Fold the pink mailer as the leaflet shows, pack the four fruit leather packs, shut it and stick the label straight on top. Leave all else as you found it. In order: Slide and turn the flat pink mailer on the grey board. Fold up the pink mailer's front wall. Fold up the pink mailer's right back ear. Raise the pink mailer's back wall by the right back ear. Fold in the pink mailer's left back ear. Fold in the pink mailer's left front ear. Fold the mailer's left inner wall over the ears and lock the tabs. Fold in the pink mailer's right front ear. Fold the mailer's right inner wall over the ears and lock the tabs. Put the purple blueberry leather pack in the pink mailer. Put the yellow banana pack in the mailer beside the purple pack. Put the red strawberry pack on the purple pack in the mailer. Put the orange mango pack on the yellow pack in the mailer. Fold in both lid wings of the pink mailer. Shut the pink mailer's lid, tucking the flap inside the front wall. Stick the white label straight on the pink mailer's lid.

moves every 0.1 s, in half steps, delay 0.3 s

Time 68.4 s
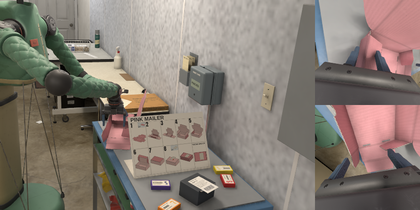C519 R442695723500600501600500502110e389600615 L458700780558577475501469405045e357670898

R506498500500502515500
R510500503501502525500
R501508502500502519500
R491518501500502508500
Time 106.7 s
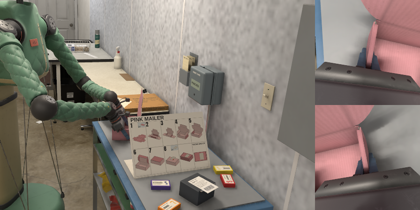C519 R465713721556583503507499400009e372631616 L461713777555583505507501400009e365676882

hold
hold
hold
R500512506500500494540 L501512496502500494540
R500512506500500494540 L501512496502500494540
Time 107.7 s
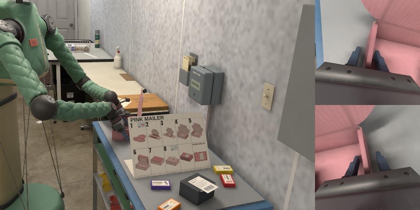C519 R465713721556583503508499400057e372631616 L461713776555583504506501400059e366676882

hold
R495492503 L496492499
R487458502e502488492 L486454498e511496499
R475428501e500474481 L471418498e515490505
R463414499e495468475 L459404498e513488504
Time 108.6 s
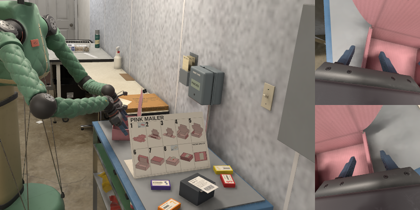C519 R459699721558582503507498400070e370625609 L455697775557582505507501400070e367674883

R453460482
R477480493
hold
hold
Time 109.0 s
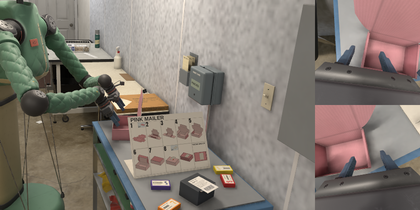C519 R446686717558581503507498400070e363619602 L452685775557582505507502400070e370673883

hold
hold
hold
R496498499 L499498504
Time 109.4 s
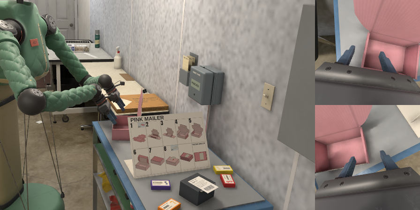C519 R445685716558582503507498400070e363619602 L453685775557582506507502400070e370673883

R498500499
hold
hold
R498498501
hold
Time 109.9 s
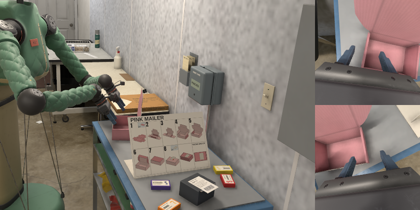C519 R445685716558582503507498400070e363619601 L453685776557582506507502400070e370673883

B500497503
B500490509
B501483514
B501477519
L497498495 B501471525
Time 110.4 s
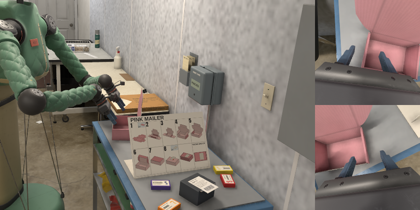C519 R445685717558582503509498400070e365619600 L452685777557582506509501400070e368673882

B502465529
B503459534
B503453539
B503450542
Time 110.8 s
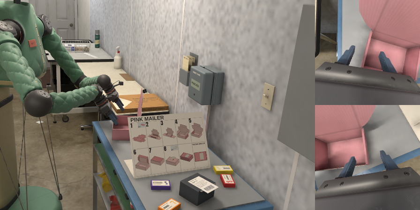C519 R447685716557582507515498401070e375619594 L450685776557582510516502401070e358673875

B503446545
B504443547
B504442548
B504440549
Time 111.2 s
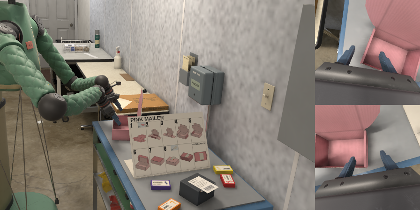C519 R450685716556582514526498404070e389619588 L446685775555582516526502404070e347673866

B504441549
B504442549
B504443547
B504444546
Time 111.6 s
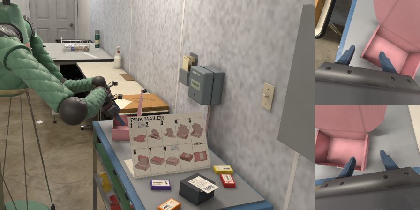C519 R455685714553582523542498409070e419619578 L441685773551582526542502409070e326673844

B504447544
B503451541
B503455538
B503460533
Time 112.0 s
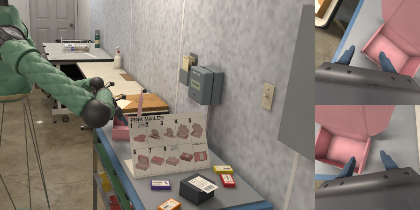C519 R459685715549582530554498416070e442619575 L437685771547582533554502416070e313673825

B502467527
B501472523
B501478518
B501486512
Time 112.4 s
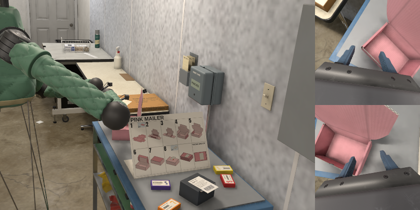C519 R462685715546582535563498422070e460619575 L435685768544582537563502422070e305673810

B500493506
B498496503
B495493507
B490486515
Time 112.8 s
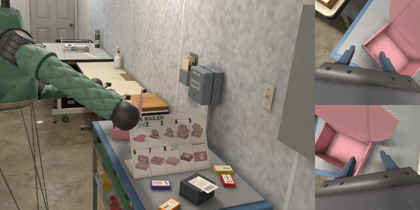C519 R463685715545582537566498425070e466619575 L434685768542582539566502425070e302673804

B485478523
B481470530
B477463535
B473458541
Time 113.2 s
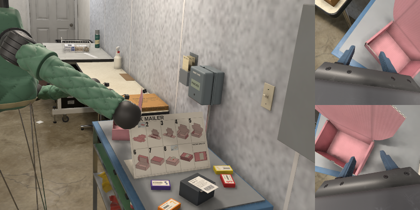C519 R459685716543582538569498428070e469619574 L428685767541582540569501428070e296673796

B471453546
B468448550
B466445553
B464441557
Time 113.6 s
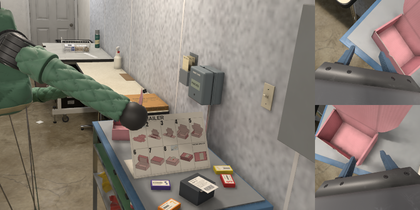C519 R452685713539581543576498435070e475619573 L415685760536582545576502435070e283673780

B465442556
B464440557
B465442556
B465443555
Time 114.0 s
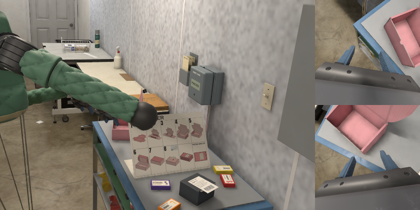C519 R438685707530581549587498450070e488619575 L393685747527582551587502451070e258673737

B468448550
B470451547
B474458541
B476462537
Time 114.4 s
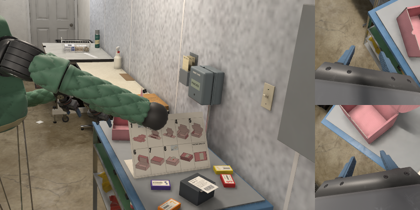C519 R428685699521581554594498465070e499619578 L377685731518582554594502466070e245673700

B480469530
B485477522
B490485516
B495492508
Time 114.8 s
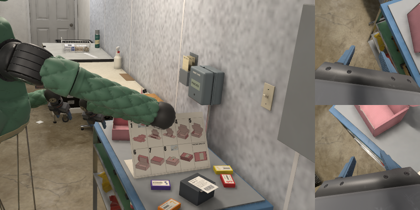C519 R422685693515581556597498476070e505619580 L368685719512582556597502476070e240673673

hold
hold
hold
hold
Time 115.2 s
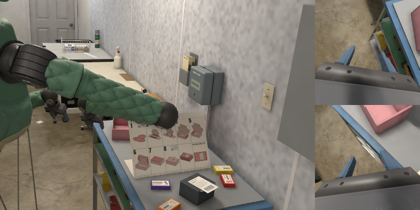C519 R420685692514582556598498479070e507620582 L365685716511582556598502479070e239673666

hold
E492501
E471502
E441504
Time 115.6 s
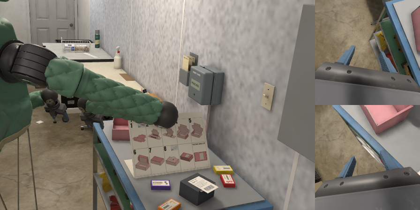C519 R420685692514582556598498479070e507619581 L365685716511582557598502479070e239673666

E408507
E381509
E361511
E351511
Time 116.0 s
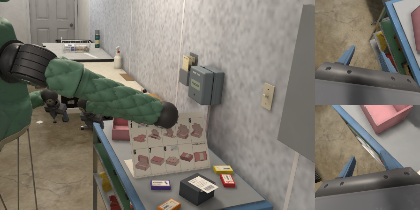C519 R420685692514582556598498479070e507619581 L365685716511582556598502479070e239673666

E353511
E366510
E387509
E418507
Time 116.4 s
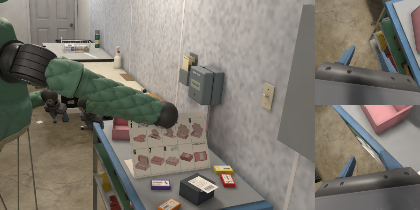C519 R420685692514582556598498479070e507619581 L365685716511582557598502479070e239673666

E453504
hold
hold
hold
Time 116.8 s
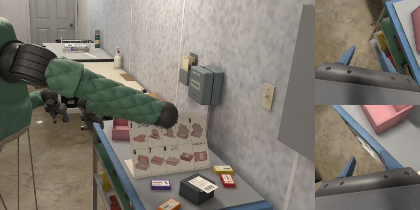C519 R420685692514582556598498479070e507619581 L365685716511582556598502479070e239673666

hold
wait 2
R512494456494484494508
R529488411487470487500
R537486394483466486500e543440426 L499496497
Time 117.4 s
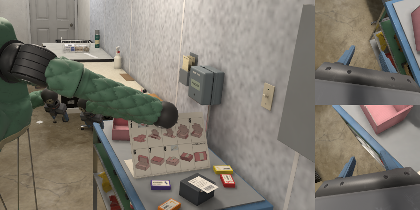C519 R420685692514582556598498479070e507619581 L365685716511582557598502479070e239673666

R535488392483464486500e536438428
R535488394483464486500e534440423
R535490394482464486500e528442421
R534488395482464486500e522444419
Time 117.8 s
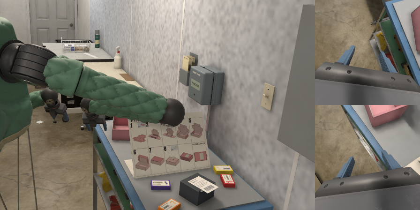C519 R426683674509586551599489501078e516608565 L365685716511582557598502479070e239673666

R535488394482464486500e520444414
R535488394483464486500e515446410
R537488392484464484500
R544492399482464484500
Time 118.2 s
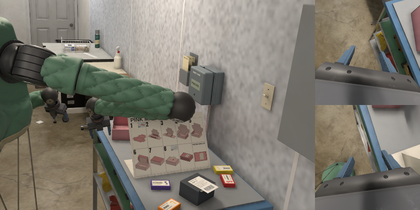C519 R434681651506591542594480529078e521595546 L365685716511582556598502479070e239673666

R556498407482462486500
R570506420482460490500
R582512436483460494500
R590518451485460495500
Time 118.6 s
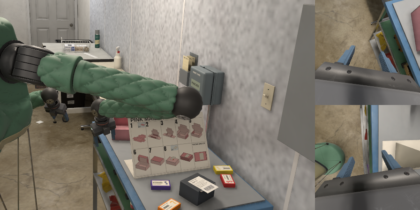C519 R444680629506594532579475556078e522585523 L365685716511582557598502479070e239673667

R593520459487460496500
R595522462486460498500
R595520462486462498500
R597520460487462496500
